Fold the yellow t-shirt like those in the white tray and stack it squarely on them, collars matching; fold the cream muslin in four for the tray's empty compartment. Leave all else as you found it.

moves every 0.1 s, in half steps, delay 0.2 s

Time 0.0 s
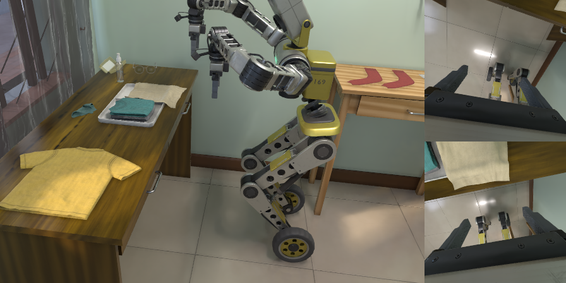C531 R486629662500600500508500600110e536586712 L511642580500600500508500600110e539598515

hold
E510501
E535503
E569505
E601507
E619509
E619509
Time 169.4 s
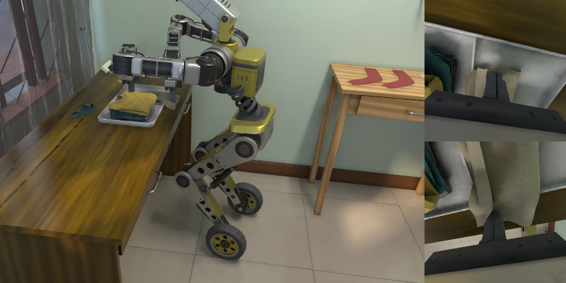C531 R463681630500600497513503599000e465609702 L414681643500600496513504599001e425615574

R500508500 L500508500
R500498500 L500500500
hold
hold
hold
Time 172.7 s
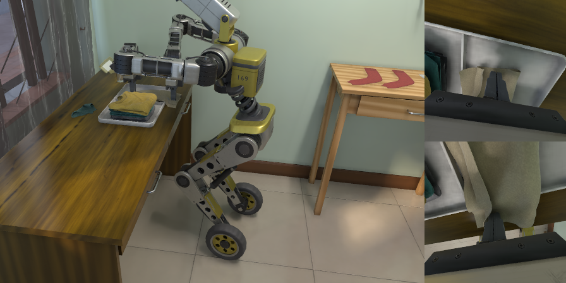C531 R464682635500600497513503599004e466609707 L415681647500600496513504599003e425616579

hold
hold
hold
R500506502502500500515 L500504500500500500515
hold
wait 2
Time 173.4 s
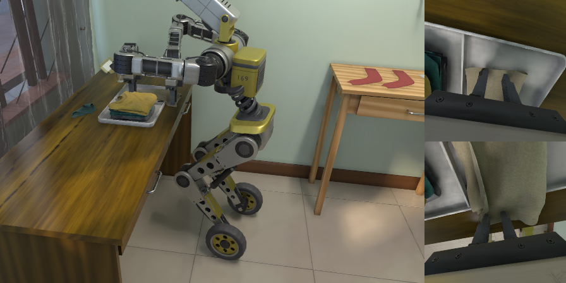C531 R464682635500600497513503599030e466609707 L415681647500600497513503599030e425616578

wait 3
R500504502500500500508 L500504502498500498514
hold
R500506502 L500504500500500500500
hold
hold
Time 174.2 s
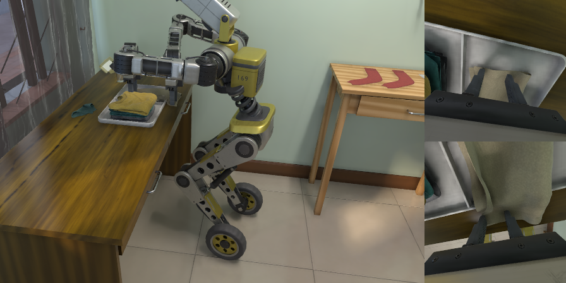C531 R464682635500600497513503599038e466609706 L415681648500600496513504599044e425616579

hold
R500506502498498500506 L500504500498500498514
hold
R500506502500500500500
hold
hold
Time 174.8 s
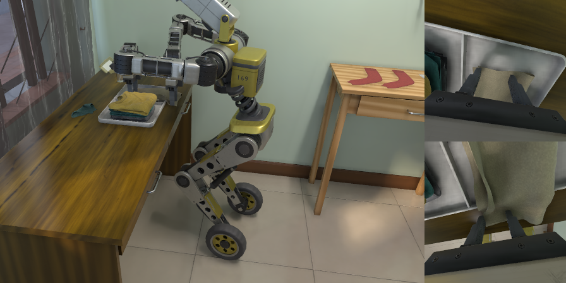C531 R464682635500600497513503599044e466609707 L415680648500600496513503599058e425616579

hold
R500490502 L502490500500500502500
R500476502498498500500 L502478502
R502470508498488500500 L502472502
R505474513500478500500 L504478499502502500500
R505478515502472500500 L505482497
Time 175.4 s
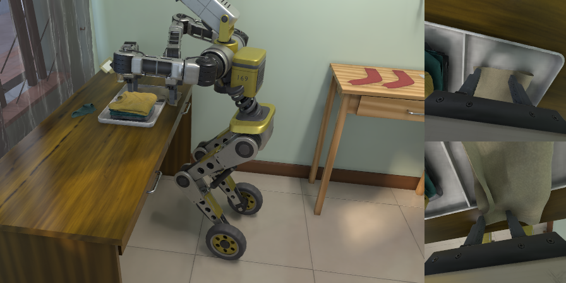C531 R464679635500600497512503599044e467607708 L415678648499600497513503599058e425614578

R506480517504470499500 L505482497504500499500
R506480517504472501500 L506480499
R506482517502472502500 L506482499
R506486517502468500500 L508488498502500500500
R504492518500464500500 L507492496
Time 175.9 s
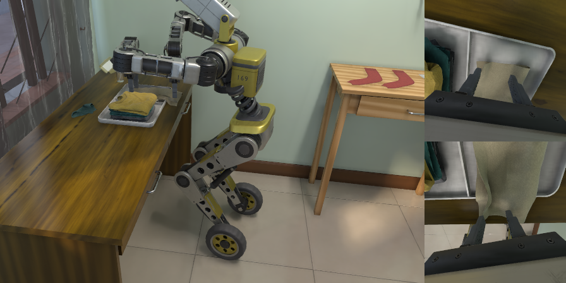C531 R465673640500600499486501599044e469605712 L417672647500600499513501599058e425612576

R504496518500462500500 L509492496
R504496520500462500500 L509492496
R504496520500462500500 L509492496
R504496518500464500500 L507492496
R504496518500464500500e509498514 L509492496
